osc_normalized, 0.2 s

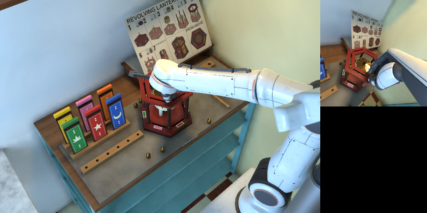R 529 6 254, 11 0 -99, 49 -87 6, 6, tips 22 52 176, 34 79 178, 9 78 177, -14 61 80, -30 55 75. Base. Camera -92 539 1129, 52 -41 -75, -64 -77 -2

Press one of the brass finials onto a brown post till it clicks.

[0.000, 0.000, 0.000, 0.000, 0.000, 0.000, 1.00, 0.000, 0.000, 0.000, 0.000, 0.000, 0.000, 0.000, 0.000, 0.000, 0.000, 0.000, 0.000, 0.000, 0.000, 0.000, 0.000, 0.000, 0.000]
